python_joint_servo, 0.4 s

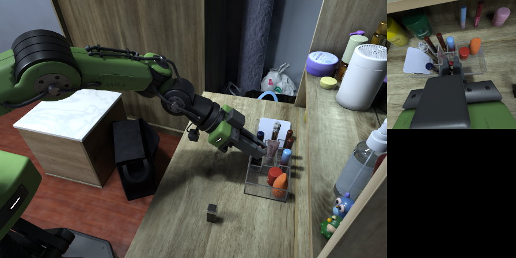R joints -37 70 19 58 41 -4 10, 610 352 67, 81 7 -58, 9 -100 1, 12. Torso joints 116. Camera 602 -91 516, -24 70 -67, 96 29 -3
arm.servo_j([-0.642, 1.222, 0.324, 1.004, 0.720, -0.063, 0.176])
arm.gripper.move(0.012)
torso.move(0.116)

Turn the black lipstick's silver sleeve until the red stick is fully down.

arm.servo_j([-0.851, 1.494, -0.020, 0.394, 0.858, 0.432, 0.313])
arm.gripper.move(0.010)
torso.move(0.117)
